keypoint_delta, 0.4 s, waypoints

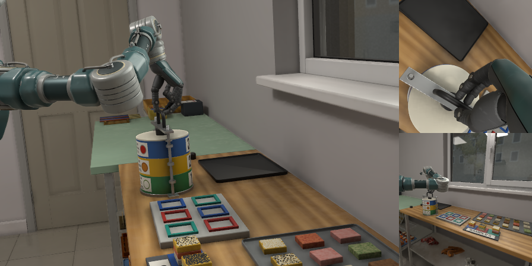R -122 195 1447, -34 93 -11, 90 36 25, 9, tips 14 34 125, 24 58 126, 6 58 126, -10 43 56, -22 42 51. Base. Camera 1272, -1 18 98, 100 7 0

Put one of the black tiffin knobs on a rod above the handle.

R500500500491496498509503503t500495500i500506500m500506500r500498504l500499504 B500500500
